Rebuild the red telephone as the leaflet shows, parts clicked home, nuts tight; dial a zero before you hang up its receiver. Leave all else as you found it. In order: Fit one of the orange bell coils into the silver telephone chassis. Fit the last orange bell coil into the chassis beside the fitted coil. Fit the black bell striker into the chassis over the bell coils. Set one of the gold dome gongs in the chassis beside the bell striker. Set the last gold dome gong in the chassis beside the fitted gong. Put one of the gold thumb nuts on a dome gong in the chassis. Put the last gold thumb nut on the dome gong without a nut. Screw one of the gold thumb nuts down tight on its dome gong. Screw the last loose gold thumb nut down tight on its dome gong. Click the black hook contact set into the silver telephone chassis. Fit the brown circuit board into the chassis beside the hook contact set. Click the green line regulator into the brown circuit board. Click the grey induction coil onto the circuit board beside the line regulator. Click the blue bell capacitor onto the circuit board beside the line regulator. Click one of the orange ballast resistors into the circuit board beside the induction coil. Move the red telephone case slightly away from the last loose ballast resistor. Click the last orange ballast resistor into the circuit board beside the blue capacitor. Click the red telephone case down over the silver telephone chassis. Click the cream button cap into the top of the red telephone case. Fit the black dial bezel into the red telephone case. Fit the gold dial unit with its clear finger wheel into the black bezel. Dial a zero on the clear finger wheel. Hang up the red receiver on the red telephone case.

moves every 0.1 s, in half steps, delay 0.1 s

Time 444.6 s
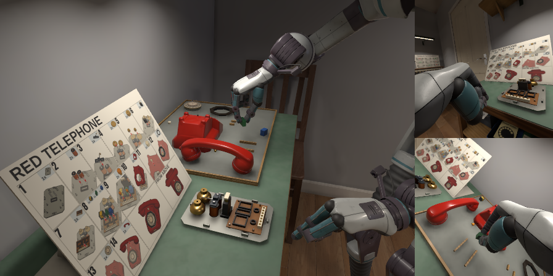C527 R530596478492600501402492482000t521546652i524571654m509556578e606564586 L549615367430570514566556550000t529446600i526441653m508446593e717605382

R520502381499448498500
R511504380498448497500
R504502380496448498500
R494502380497448500500
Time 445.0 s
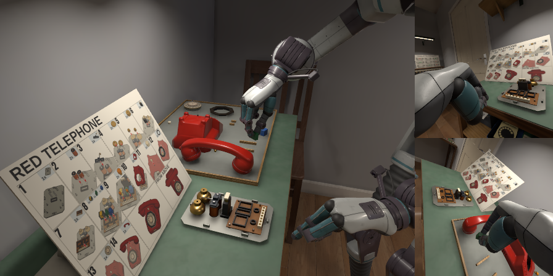C527 R534597452493600498415493447000t521546652i524571654m509556578e594571573 L549615367430570513566556550000t529446600i526441653m508446593e717605382

R487502381497448500500
R482504381499448498500
R478506382499450498500
R471510382497454500500
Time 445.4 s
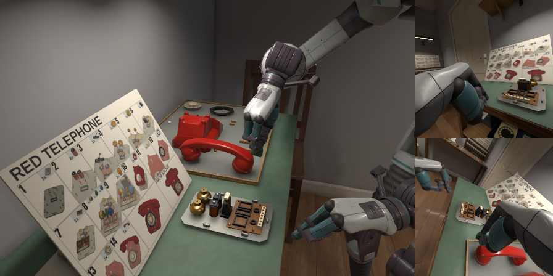C527 R532597427495600497441494419000t521546652i524571654m509556578e578575554 L549615367430570513566556550000t529446600i526441653m508446593e717605382

R466516386497460500500
R464526393497470500500
R465534402497478500500
R472542424497488500500
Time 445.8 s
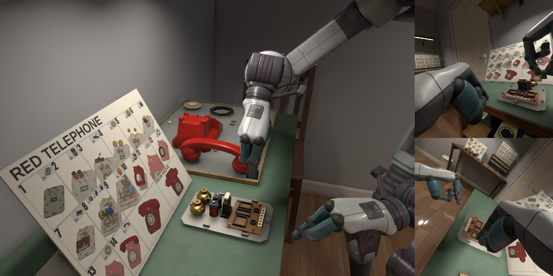C527 R524602404497600495464494407000t521546652i524571654m509556578e567577534 L548615367430570513566556550000t529446600i526441653m508446593e717605382

R478544449
R488540474
R496528488498500501500
R499518496
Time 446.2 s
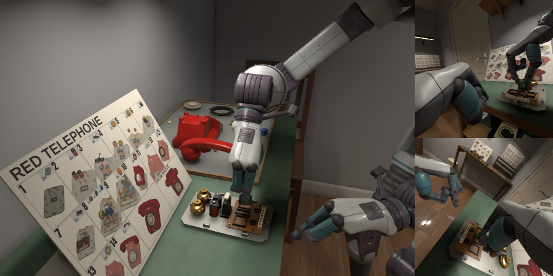C527 R521610394497600494467494406000t521546652i524571654m509556578e567579527 L549615367430570514566556550000t529446600i526441653m508446593e717605381

R499514498
hold
hold
hold
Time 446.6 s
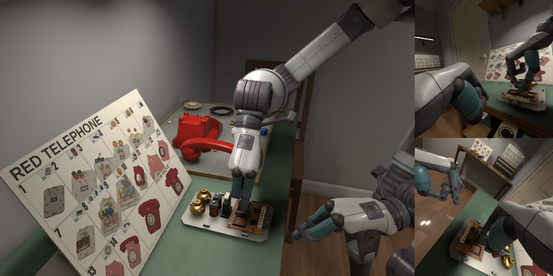C527 R521612394497600494467493406000t521546652i524571654m509556578e568580527 L549615367430570514566556550000t529446600i526441653m508446593e717605381

hold
hold
R498504501500506497500
R496508501499512496500
R496510501499512496500t512541479
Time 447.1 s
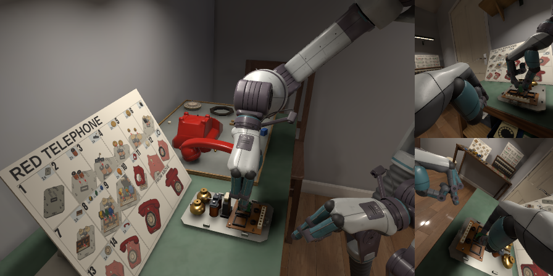C527 R520613394498600494463494407000t521546652i524571654m509556578e569581527 L549615367430570514566556550000t529446600i526441653m508446593e717605381

R497508500
R500508500500502500500
R500508500
R500506500
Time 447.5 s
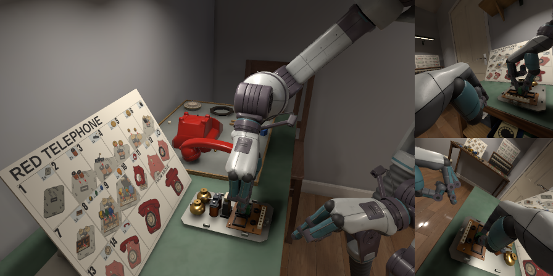C527 R520615394499600494460494408000t523546652i524570654m509556578e570582527 L549615367430570514566556550000t529446600i526441653m508446593e717605381

hold
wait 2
R500506500
R500512500
R500520500
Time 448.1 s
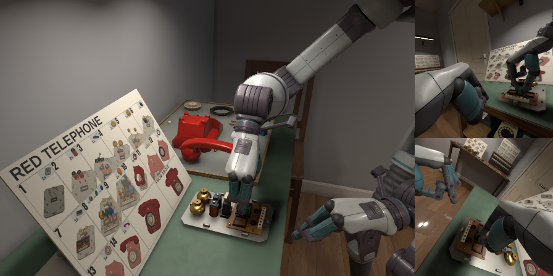C527 R520615394499600494461494408000t523546652i524570654m509556578e570582527 L549615367430570514566556550000t529446600i526441653m508446593e717605381

R500526500
R500534500t505541479
R500538500
R500540500
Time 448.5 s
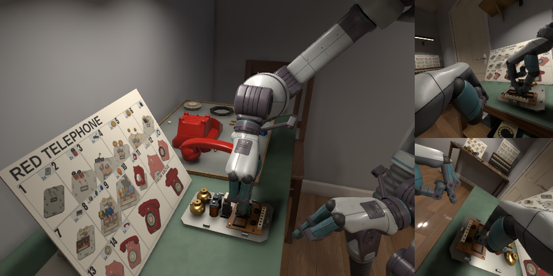C527 R520616394499600493461493408000t522546652i524570654m509556578e570582527 L549615368430570514566556550000t529446600i526441653m508446593e717605382

hold
hold
R497530500
R497522500
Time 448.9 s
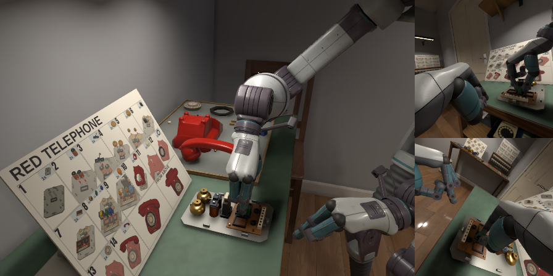C527 R520616394499600493461493408000t521546652i524570654m509556578e570582527 L549615368430570514566556550000t529446600i526441653m508446593e718605382

R497512500
R499506498t504532487i506468485
R500504500t501511496i502489496
Rt500499500i499500500
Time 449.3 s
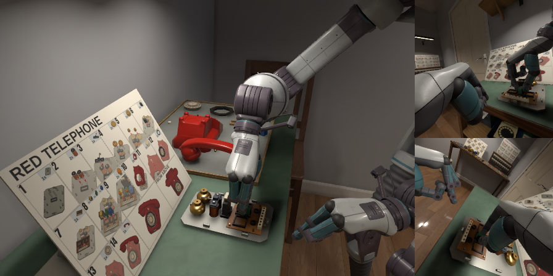C527 R520615394499600494461494408000t521546652i525571654m509556578e570582527 L549615367430570514566556550000t529446600i526441653m508446593e717605381

Ri499500500
Rt501500500i500500499
Rt501500500i500500499
Rt501498500i500502500
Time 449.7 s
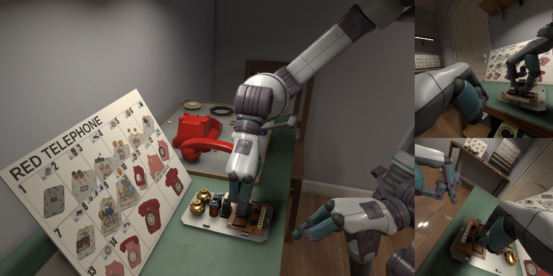C527 R520616394499600494461494408001t521543653i524573654m509556578e570582527 L549615367430570514566556550000t529446600i526441653m508446593e717605381

Rt500496499i499503500
Ri499503500
Rt500497500i500502500m500500502
Rm500496505
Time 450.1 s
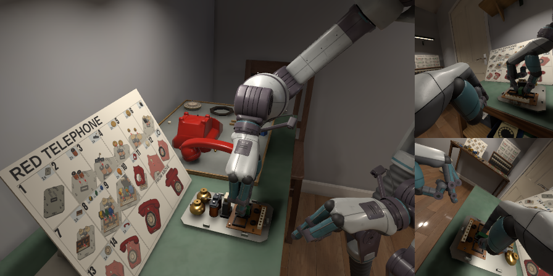C527 R520616394499600494461494408006t521540652i524576654m509556578e570582527 L548615367430570514566556550000t529446600i526441653m508446593e717605381

Rt500499501m500500507
Rt500500501i500501500m500500510
R500500500m500500508
R500496500m500500506
